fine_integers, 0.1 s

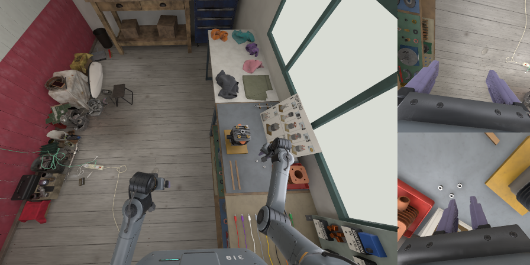R 421 -431 151, -1 1 -100, 65 76 0, 26. L 251 200 288, 0 0 -100, 0 100 0, 94. Base. Head -2 66. Camera 219 -2 1008, 40 -1 -92, -3 -100 0
42144,-43120,15053,-10852,-29403,-53,2637,25072,20041,28847,2,31414,1,9400,0,0,0,-266,11565

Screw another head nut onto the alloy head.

41462,-43457,10293,-4387,-31110,-69,2636,25060,20029,28841,0,31415,-1,9400,16,5,-1,-266,11565
